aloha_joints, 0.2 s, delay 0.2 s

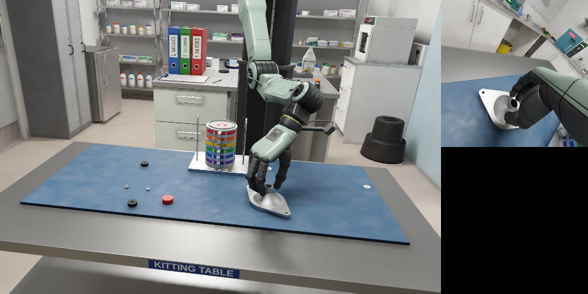R joints -50 30 67 -35 -85 71, 570 418 65, 0 0 -100, 93 -37 0, 39, tips 20 27 149, 31 85 150, 8 85 150, -13 48 80. Torso joints 758. Base. Camera 1317 778 510, -75 -53 -38, -59 81 4
[-0.881, 0.522, 1.174, -0.614, -1.489, 1.244, 0.34, 0.020, 0.027, 0.149, 0.031, 0.085, 0.150, 0.008, 0.085, 0.150, -0.013, 0.048, 0.080, 0.758, 0.000, 0.000, 0.000]

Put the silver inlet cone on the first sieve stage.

[-0.881, 0.521, 1.175, -0.614, -1.489, 1.244, 0.24, 0.020, 0.033, 0.149, 0.031, 0.079, 0.150, 0.008, 0.080, 0.150, -0.013, 0.048, 0.079, 0.758, 0.000, 0.000, -0.001]
